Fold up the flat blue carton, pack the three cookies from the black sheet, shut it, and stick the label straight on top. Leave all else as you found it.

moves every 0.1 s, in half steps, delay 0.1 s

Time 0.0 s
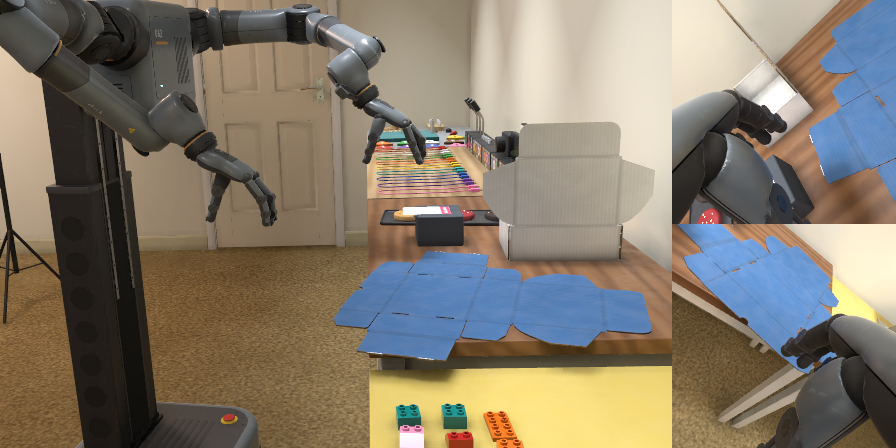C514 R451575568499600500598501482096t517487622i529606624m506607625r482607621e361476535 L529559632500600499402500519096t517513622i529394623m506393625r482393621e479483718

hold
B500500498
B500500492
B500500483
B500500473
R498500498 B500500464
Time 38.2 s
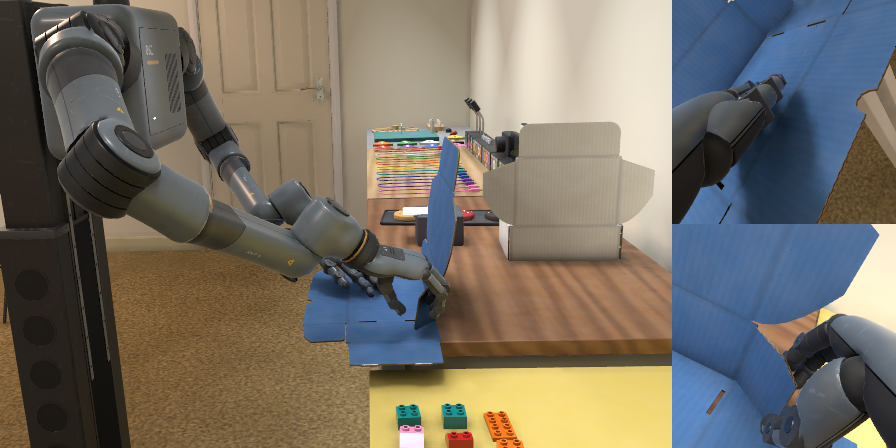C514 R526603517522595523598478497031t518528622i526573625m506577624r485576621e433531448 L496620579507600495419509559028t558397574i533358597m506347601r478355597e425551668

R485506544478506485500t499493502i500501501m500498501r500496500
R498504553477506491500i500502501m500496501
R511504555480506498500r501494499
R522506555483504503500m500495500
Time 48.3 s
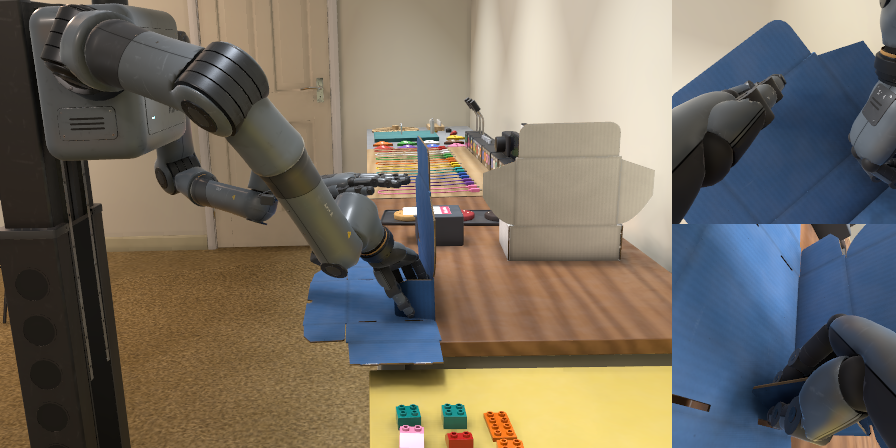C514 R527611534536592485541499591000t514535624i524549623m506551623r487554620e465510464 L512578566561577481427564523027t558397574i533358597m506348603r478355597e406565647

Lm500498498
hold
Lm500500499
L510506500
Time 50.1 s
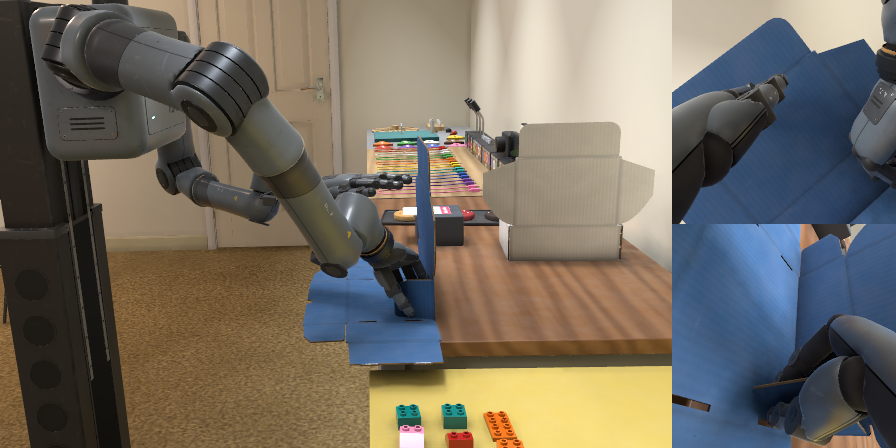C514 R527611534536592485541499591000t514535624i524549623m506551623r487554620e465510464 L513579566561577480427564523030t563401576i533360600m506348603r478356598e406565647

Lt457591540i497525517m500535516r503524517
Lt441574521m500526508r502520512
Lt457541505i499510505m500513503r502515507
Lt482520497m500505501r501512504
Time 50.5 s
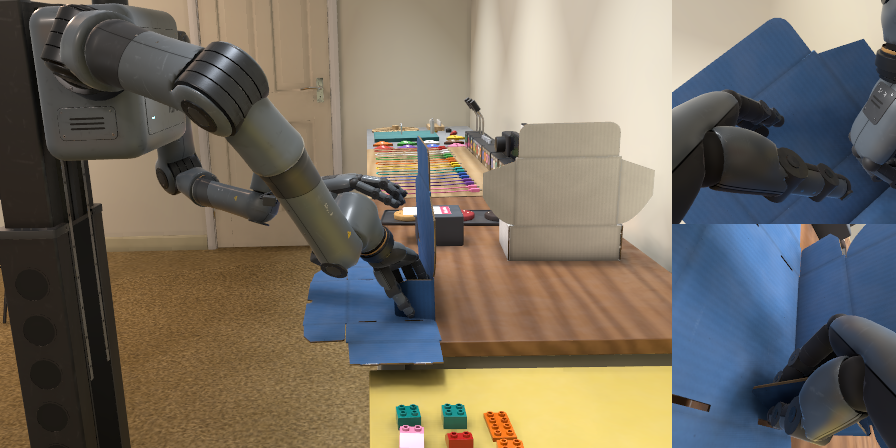C514 R527611534536592485541499591000t514535624i524549623m506551623r487554620e465510464 L513579566561577480427564523089t541494625i530390622m506388624r481381617e406565647

Lt490508497
L515502499498498498500t493503499i500502501m500502500r500504501
L534496493497494493500r500502500e514510480
L552492486496490489500t498498501i500501500m500503500r500502500e527514469
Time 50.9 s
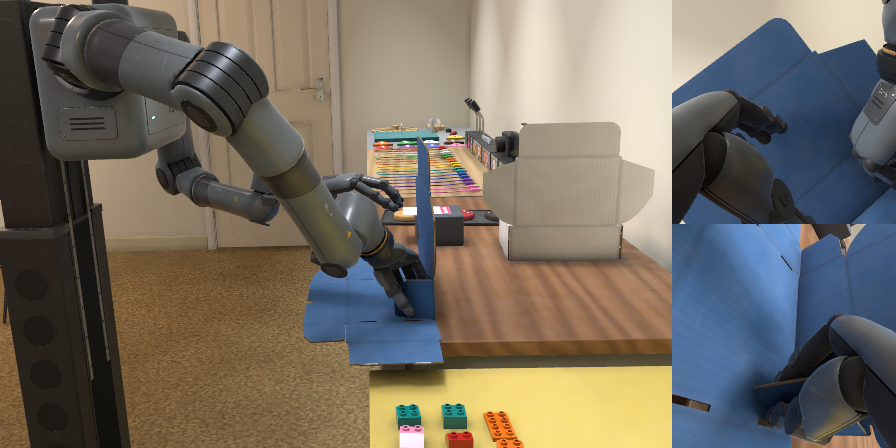C514 R527611534536592485541499591000t514535624i524549623m506551623r487554620e465510464 L514578566563575481428566522096t518512622i529395624m506393625r482394621e408566645

L566490487496490487500i500501500r500502500
L573494490498492489500
L571502494
L564506496
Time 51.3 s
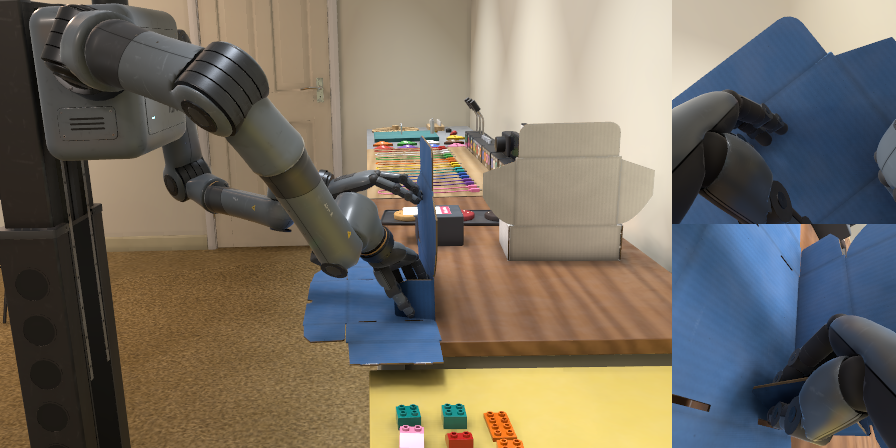C514 R527611534536592485541499591000t514535624i524549623m506551623r487554620e465510464 L527576564570569484433572516096t517511622i529397624m506396625r482397621e416568638

L551508498
L539506500r500497499
Lr500496499
L504504501
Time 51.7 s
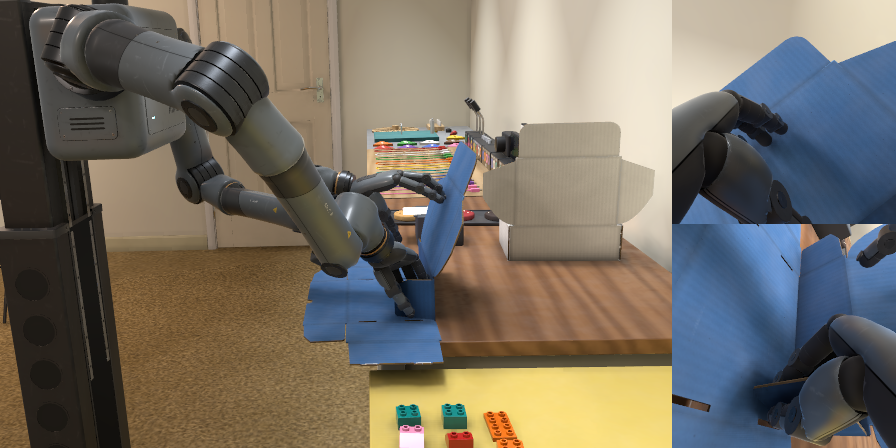C514 R527611534536592485541499591000t514535624i524549623m506551623r487554620e465510464 L535576564570569483433572516096t517511622i529396624m506396625r482398622e421569636

L482504500r500496499
L463502503500502502500
L447504512500504502500e455494532
L447508528503510505500t500498501i500502501r500504501
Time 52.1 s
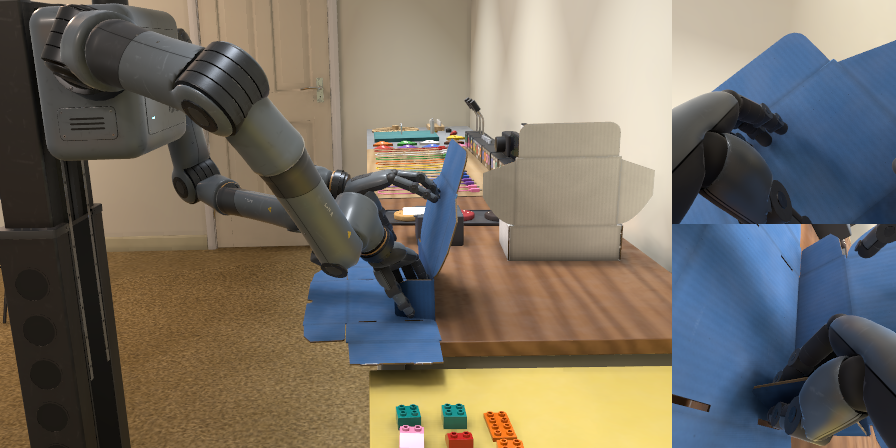C514 R527611534536592485541499591000t514535624i524549623m506551623r487554620e465510464 L529575564570569483433572517096t517511623i529396624m506396625r482394620e414568640

L469516555504520509500t500494502i500505502m500501500
L490526580505528513500t500490503i499507502m500502501r501506501
L502530592507532514500t500497500i500503500m500503500r500503500
L507530595509534514500t500498500i500502499m500504500r500504500
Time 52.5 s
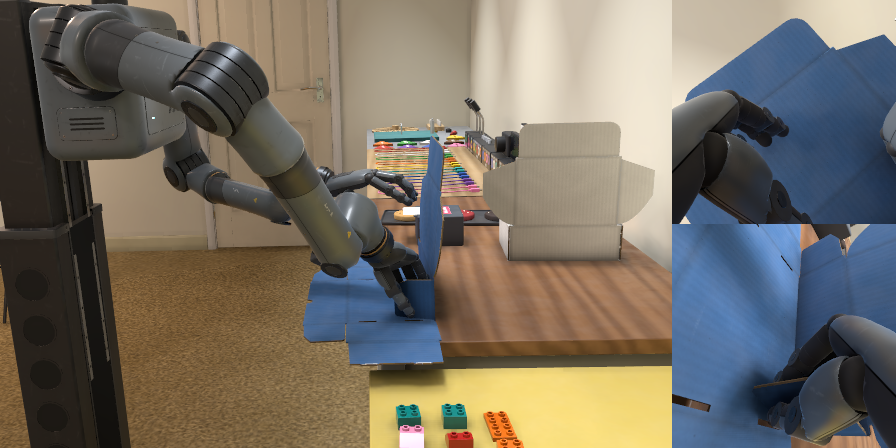C514 R527611534536592485541499591000t514535624i524549623m506551623r487554620e465510464 L521579577562574475432567530087t517504625i528402626m506397625r483399621e411559660

L507530597509534516500t500501499i500501499r500504500
L507530595507534516500t500498500i500503500m500504500r500504500
L509532596507534516500i500503500m500504500r500504500
L512532594507532514500t500497500i500504500m500504500r500504500
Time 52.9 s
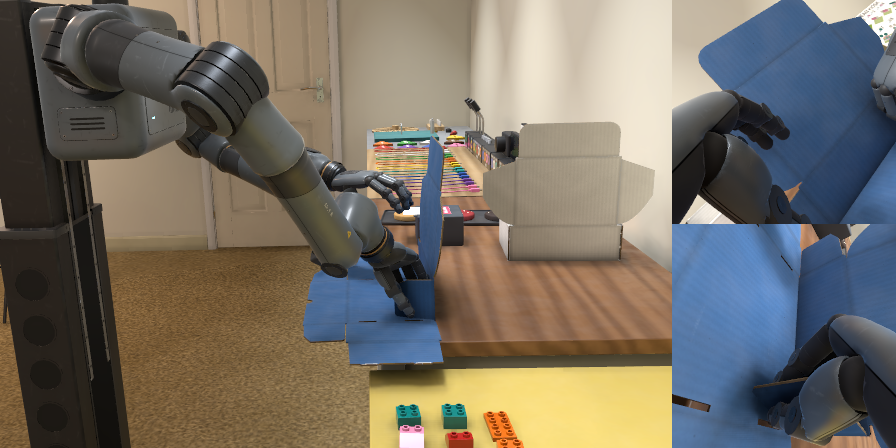C514 R527611534536592485541499591000t514535624i524549623m506551623r487554620e465510464 L521584597547581465437558551083t517503624i528404625m506402625r483403621e414541678

L519538587508530512500t500497500m500504500r500504500e528460524
L529548581508530512500i500504500m500505500r500505500e541482508
L543558570506528509500t500497500m500505500
L556564556505524507500i500504500m500505500r500505500
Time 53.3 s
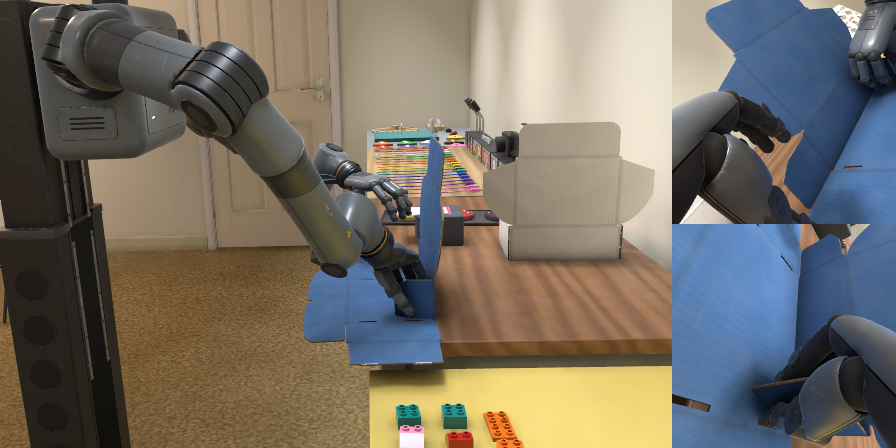C514 R527611534536592485541499591000t514535624i524549623m506551623r487554620e465510464 L524593616532587461446550568075t517499624i528409625m506407625r483409621e423537680

L569560532501520504500t500498500i500503500m500505500
L578550516500516502500t500498500i500504500m500505500r500504500
L579540502500512500500
L569530493500508500500t500498500i500504500m500503500r500503500
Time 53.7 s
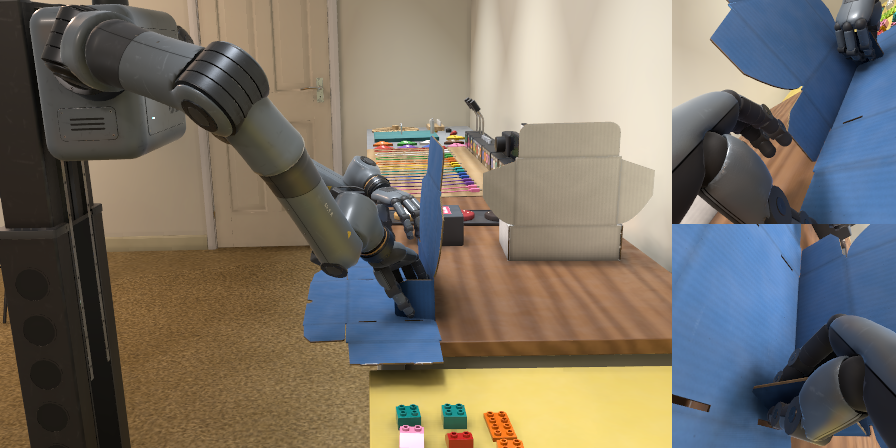C514 R527611534536592485541499591000t514535624i524549623m506551623r487554620e465510464 L536603622525587457455549574068t517497624i527413625m506413625r484413621e437541673

L544520482500504500500t500498500m500502500
L524512470t500502500i500499500m500501500r500504500
L508512451500500500500t500494501i500501500m500501500r500505500
L500514439t500489501i500502500
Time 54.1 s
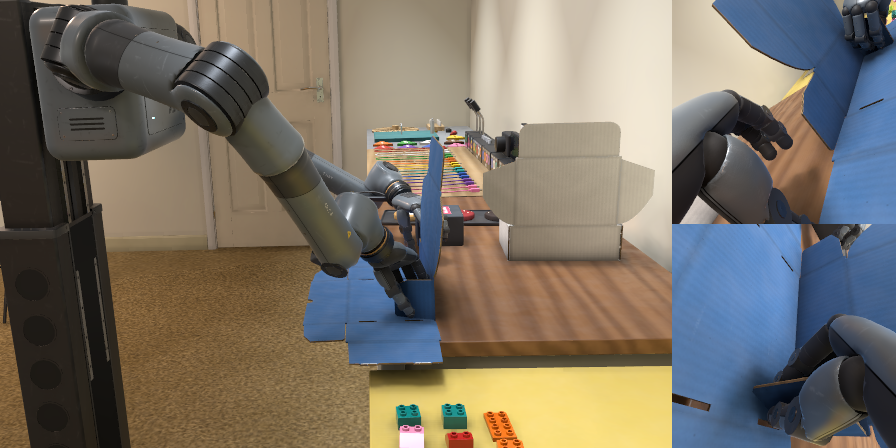C514 R527611534536592485541499591000t514535624i524549623m506551623r487554620e465511464 L545605619524587457458549576074t516506623i527415625m506415625r484417621e448543665

L487516444
R499534496 L474514448
R499534496501498504500 L457510451490498500500
L443508450490492500500t515480505m500501500
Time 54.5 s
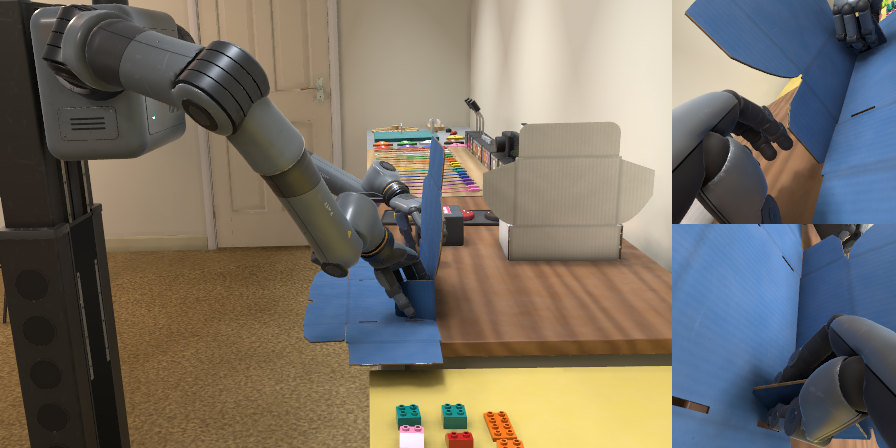C514 R528612534536592484541500591000t514533624i523546622m506551623r487552619e464510463 L541605613524588460459547578077t501511620i527417625m506416625r484420621e443543668

L440508445489482502500t516481505
R495532507 L446506442491474504500
R493530513i500497499r500502501 L455506438491466504500
L464504434491462504500
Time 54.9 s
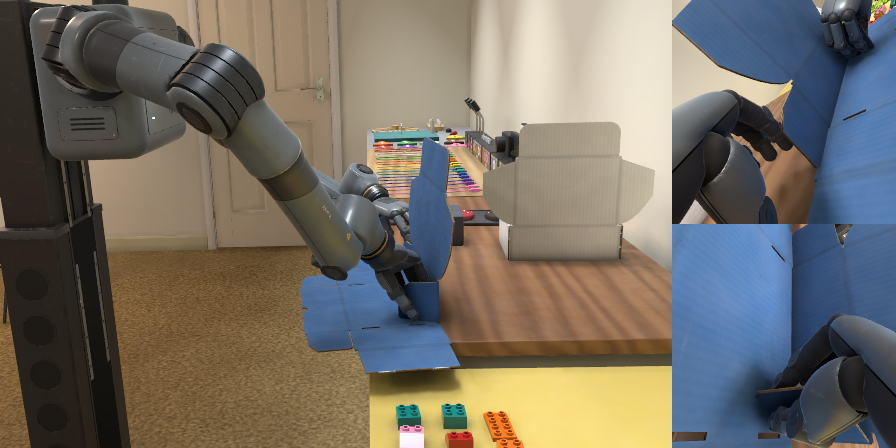C514 R528612532538591484541499591000t510532624i523545622m506551623r487549619e463511462 L530606608530589466448545573081t498515618i527418625m506417625r484420621e430543674

R491530515 L473500433493462507500t520475507i500501500
R491530516 L479498433493460507500t521474507m500501499
R488530520 L486494430493460505500t521473507i500502499
R485530522 L490492429491460504500t521472508i500502500
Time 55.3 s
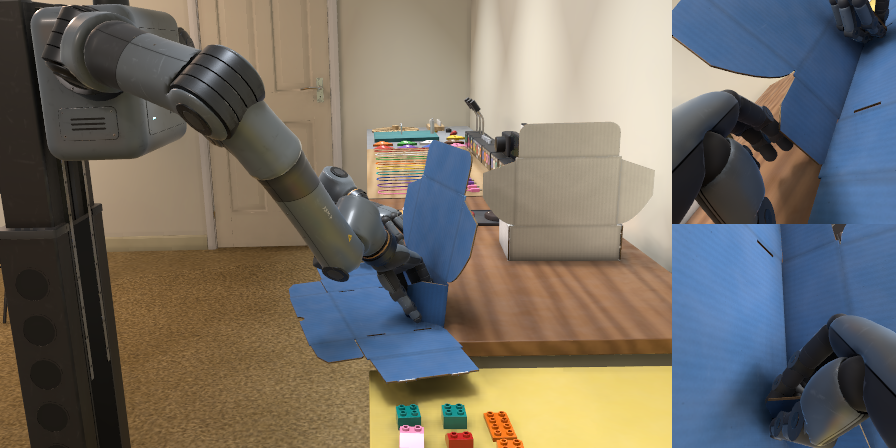C514 R529612531538591483542499591004t508526624i523542620m506551623r487548618e463511463 L525607602534591478429540557080t495515617i527418625m506417624r484420621e428540676

L495490425491460504500t522471508i500502500m500501500
R492526511 L499496434493456505500t518477505i500501500
R493526505 L500496439493458505500t517475504i500503500m500501500e515544456
R493528505 L504498442495458505500t517480504i500501500
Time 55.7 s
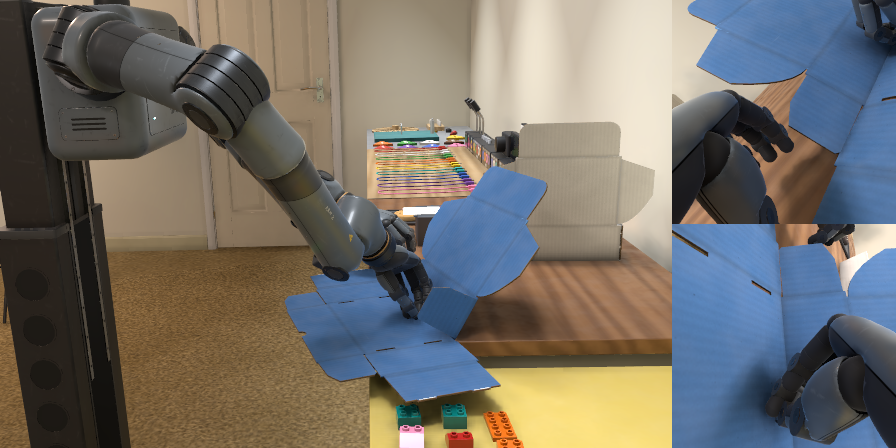C514 R528613533536592484541500591000t509540622i523536617m506553623r487552620e464511464 L524606593536592487416538539070t500505620i527420625m506418624r484420621e431544673

R493530505 L514498442495458505500t516477503i500502500m500501500
R493532503 L521500437495462505500t517481503i500499500m500500501
L528500442495468505500t518477503i500502500m500502500r500501500
L524498450493476505500t519481504i500501500r500502500
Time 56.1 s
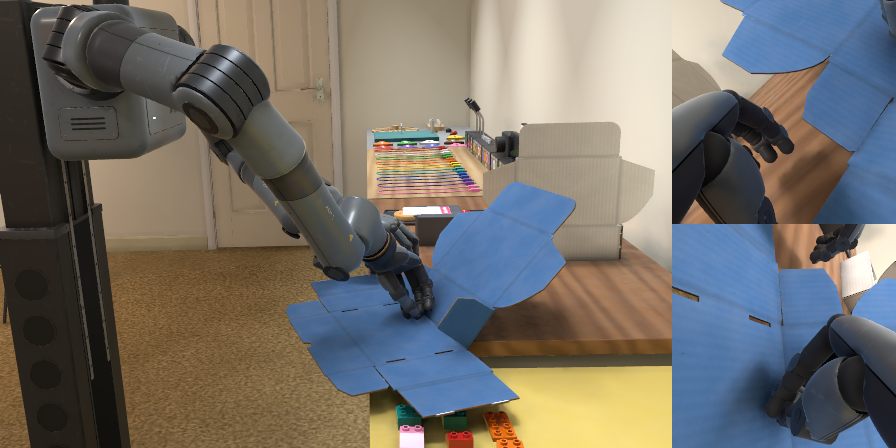C514 R528613533537592483541500591000t508540622i523535616m506553623r487552620e465511464 L526607586535594497408535516064t497501620i526422625m506419624r484420621e436552662

L511494464494482501500t520478503i500504499m500503499r500502500
L490492478494488499500t520483503i500502500r500503500
L465488493493492495500t519481502i500503500m500503500e474504509
L445484501494492491500i500503500m500504500r500505500e457502522
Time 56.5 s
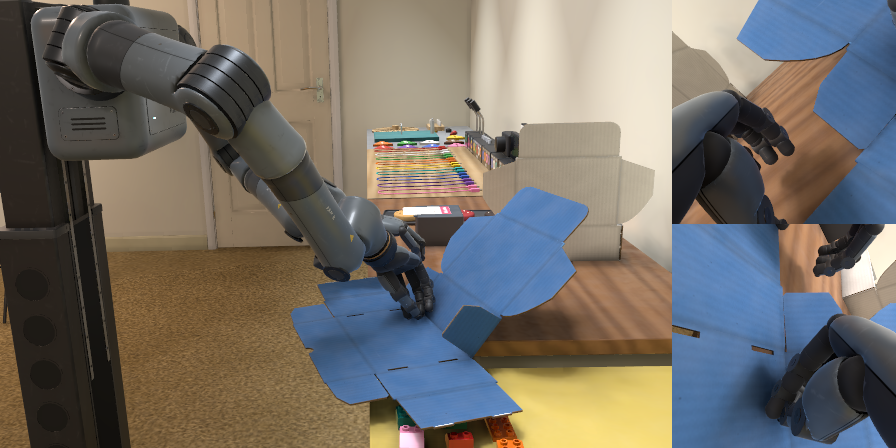C514 R528613533537592484540500591000t509541621i522534616m506554623r487552620e465511464 L527606581534594501406534506051t500490621i526425624m506422624r485423621e436556657

L426480493496490481500t515483500i499508499m500508500r501506500e442510513
R491532502 L418478490498486471500t505491499i499508499r500502500e434518501
R491532504 L410476480499486465500t502503501i500498501m500499501e437522489
L409480474500484461500t501509501i501492501m500495501r500496500e445524479
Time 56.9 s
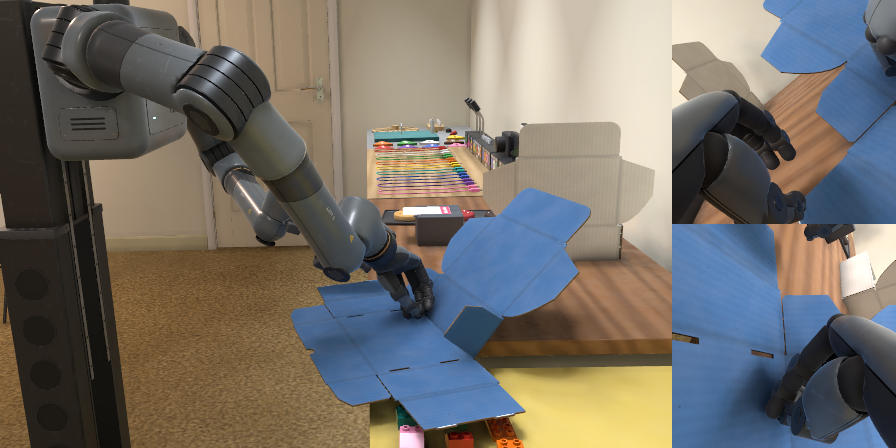C514 R528613533536592484541500591000t509542621i522534616m506554624r487552620e465511464 L514602580546589501411546501027t516474622i525432624m506429624r485428621e427558658

L412492470502484460500e453524468
L414510471502486462500e461526460
L414530471504488462500t500505500i500496500m500496500r500496500e467528453
L418546471504488462500m500497500e473528440
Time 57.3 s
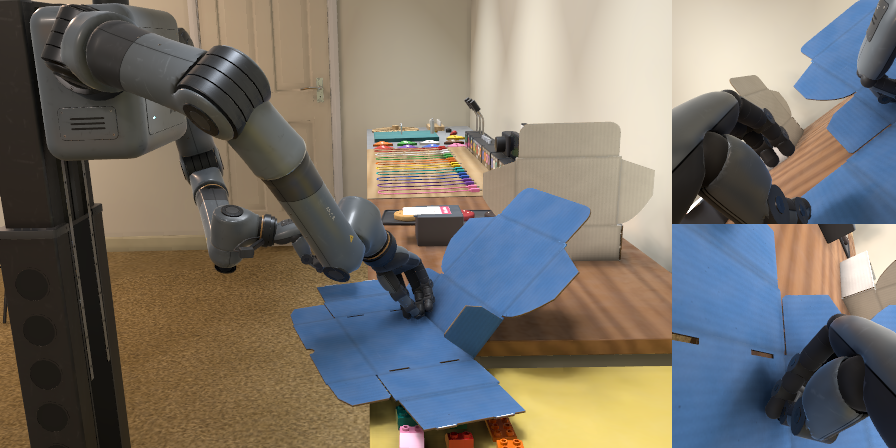C514 R528613533536592484541500591000t509542621i522534616m506554623r487552620e465511464 L493600573571569509431572492042t517482623i526424625m506424625r485424621e416565649

L420554472506488462500t500506500i500495500m500495500r500495500
L426554473505490464500t500503500i500497500m500498500r500498500
R491532504 L438548475504492472500t500504500i500496500m500496500r500496500
L455536483502494480500
